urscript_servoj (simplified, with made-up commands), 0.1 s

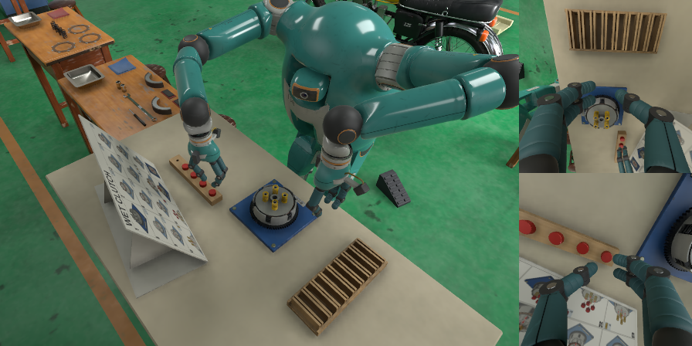R joints 95 28 -69 71 87 -89 -54, 524 10 85, -4 5 -100, -45 89 6, 22, tips 0 -20 145, 12 18 146, -12 19 146. L joints 137 89 -123 110 -68 76 37, 427 346 204, 0 1 -100, 100 0 0, 27, tips 0 23 145, 12 -22 146, -12 -22 146. Torso joints 460. Base. Camera 882 630 848, -46 -52 -72, -76 65 1
right: servoj([1.6625, 0.4805, -1.2127, 1.2444, 1.5199, -1.5506, -0.9397])
right: rq_move(211)
right: set_thumb([0.000, -0.020, 0.145])
right: set_index([0.012, 0.018, 0.146])
right: set_middle([-0.012, 0.019, 0.146])
left: servoj([2.3915, 1.5566, -2.1495, 1.9188, -1.1876, 1.3307, 0.6402])
left: rq_move(200)
left: set_thumb([0.000, 0.023, 0.145])
left: set_index([0.012, -0.022, 0.146])
left: set_middle([-0.012, -0.022, 0.146])
set_torso([0.460])
set_base([0.000, 0.000, 0.0000])

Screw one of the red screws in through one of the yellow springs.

right: servoj([1.6538, 0.4570, -1.2191, 1.2137, 1.5076, -1.5365, -1.0907])
right: set_thumb([0.000, -0.021, 0.145])
right: set_index([0.012, 0.019, 0.147])
left: servoj([2.3911, 1.5592, -2.1476, 1.9150, -1.1838, 1.3354, 0.6282])
left: rq_move(199)
left: set_thumb([0.000, 0.024, 0.145])
left: set_middle([-0.012, -0.021, 0.146])
set_base([0.000, 0.000, 0.0001])
